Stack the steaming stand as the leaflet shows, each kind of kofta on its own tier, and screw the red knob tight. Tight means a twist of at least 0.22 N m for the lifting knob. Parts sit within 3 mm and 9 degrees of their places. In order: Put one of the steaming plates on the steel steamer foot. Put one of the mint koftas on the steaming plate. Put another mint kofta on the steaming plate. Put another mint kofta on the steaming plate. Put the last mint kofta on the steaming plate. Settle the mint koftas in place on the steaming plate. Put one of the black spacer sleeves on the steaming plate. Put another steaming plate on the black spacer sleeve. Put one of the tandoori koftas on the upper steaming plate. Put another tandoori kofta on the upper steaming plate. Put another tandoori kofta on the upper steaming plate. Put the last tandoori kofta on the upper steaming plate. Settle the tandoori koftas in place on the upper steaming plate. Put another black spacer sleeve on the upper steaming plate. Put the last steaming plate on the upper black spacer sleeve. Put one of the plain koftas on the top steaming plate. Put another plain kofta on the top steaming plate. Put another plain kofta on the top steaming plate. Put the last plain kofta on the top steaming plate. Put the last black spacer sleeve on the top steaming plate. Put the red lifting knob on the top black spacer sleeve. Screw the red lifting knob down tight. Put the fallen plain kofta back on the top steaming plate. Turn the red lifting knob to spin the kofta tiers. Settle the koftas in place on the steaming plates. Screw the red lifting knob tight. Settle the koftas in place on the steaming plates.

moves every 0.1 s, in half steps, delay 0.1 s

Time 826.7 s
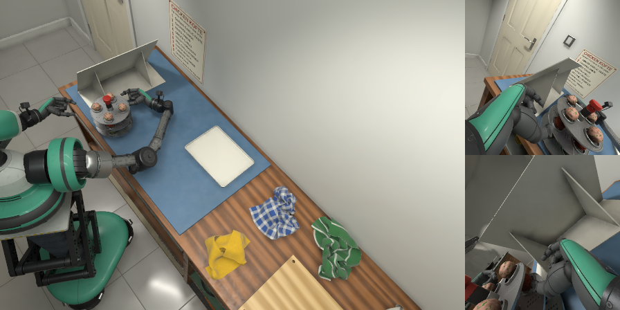C559 R404812508405507468468500595030t515516625i515577625m507543574r490540566l479539559e439803419 L353801477592535516517500401029t515483624i515422626m506457574r490459566l478461559e264829389

R532504519
R529504519499500501500
R524504516499500501500
R513502510
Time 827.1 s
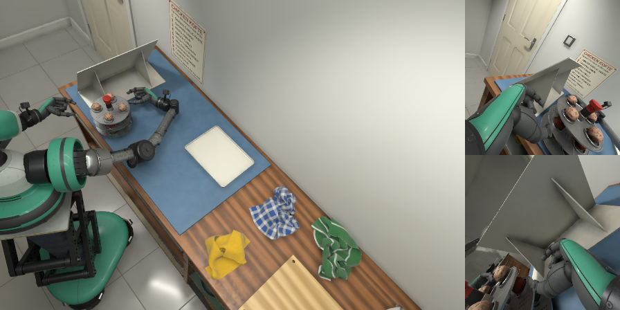C559 R410812512405505468468499595030t515516625i515577625m507543574r490540566l479539559e435800427 L353802477592535516517500401029t515483624i515422626m506457574r490459566l478461559e264829389

hold
R500498500500500500500
hold
hold
hold
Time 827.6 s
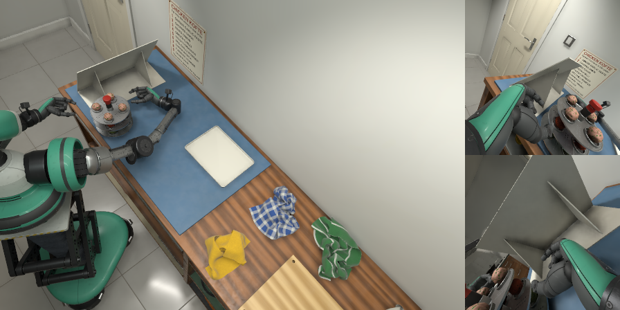C559 R412813513405504468468500595030t515516625i515577625m507543574r490540566l479539559e434798430 L353801477592535516517500401029t515483624i515422626m506457574r490459566l478461559e264829389

R490498493
R481494485501500499500
R472494480502500496500
R471492481
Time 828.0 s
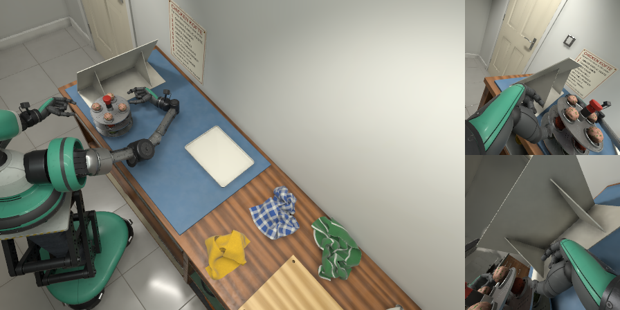C559 R409812512405505468468499595030t515516625i515577625m507543574r490540566l479539559e435800427 L353802477592535516517500401029t515483624i515422626m506457574r490459566l478461559e264829389

R472494482500500497500
R472496485
R471498487501500499500e512504475
R469498488
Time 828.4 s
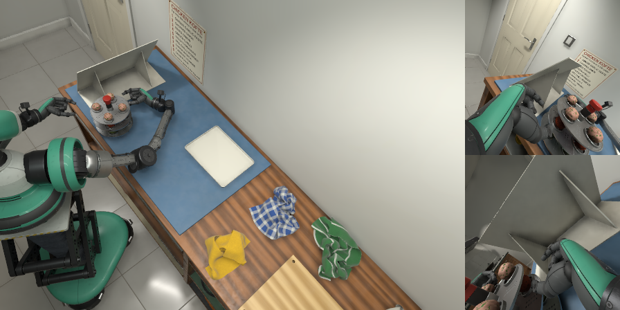C559 R404811508405507468468500595030t515516625i515577625m507543574r490540566l479539559e438803420 L353802477592535516517500401029t515483624i515422626m506457574r490459566l478461559e264829389

R472498488
R476498490
R483500494
R490500498
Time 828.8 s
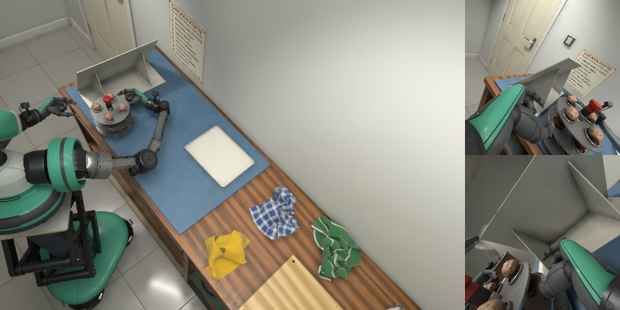C559 R398811506405507469468499595030t515516625i515577625m507543574r490540566l479539559e440804416 L353802477592535516517500401029t515483624i515422626m506457574r490459566l478461559e264829389

hold
R497500500
hold
R496500498
hold
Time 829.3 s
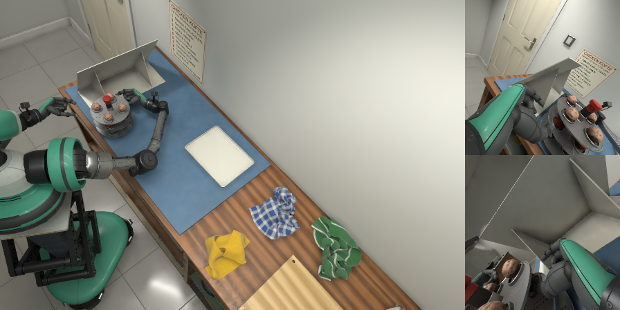C559 R397811506405507468468499595030t515516625i515577625m507543574r490540566l479539559e440804416 L353802477592535516517500401029t515483624i515422626m506457574r490459566l478461559e264829389

R497498500
R497498500
hold
hold
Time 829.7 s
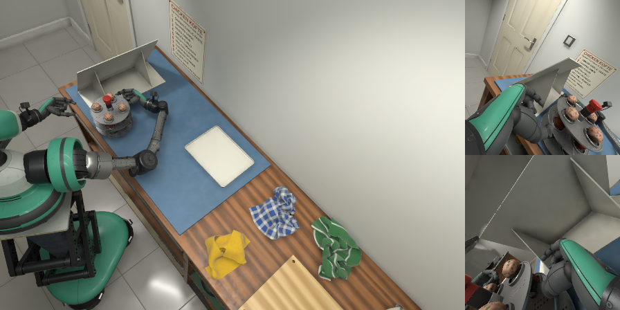C559 R397811506405507468468499595030t515516625i515577625m507543574r490540566l479539559e440805416 L353802477592535516517500401029t515483624i515422626m506457574r490459566l478461559e264829389

R499500499
R497500500
hold
R497498500
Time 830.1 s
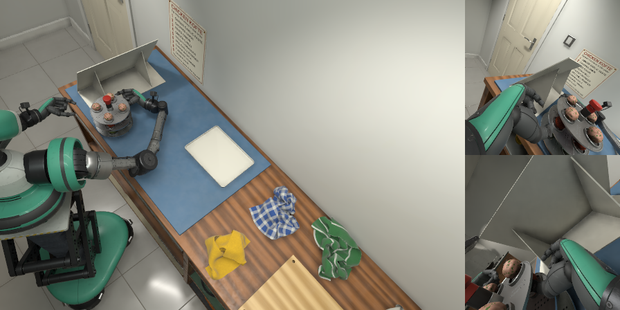C559 R396811506405507469468499595030t515516625i515577625m507543574r490540566l479539559e440805415 L353802477592535516517500401029t515483624i515422626m506457574r490459566l478461559e264829389

hold
hold
hold
R499500499
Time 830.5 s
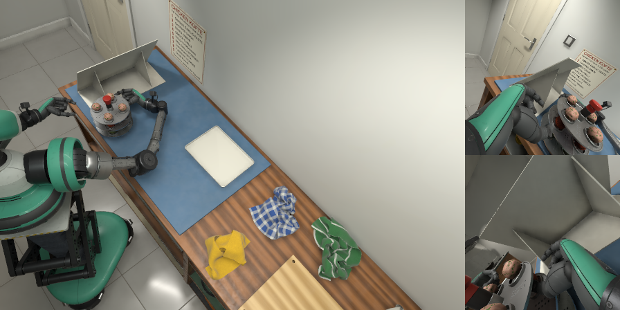C559 R396811506405507469468499595030t515516625i515577625m507543574r490540566l479539559e440805415 L353802477592535516517500401029t515483624i515422626m506457574r490459566l478461559e264829389

hold
hold
hold
hold
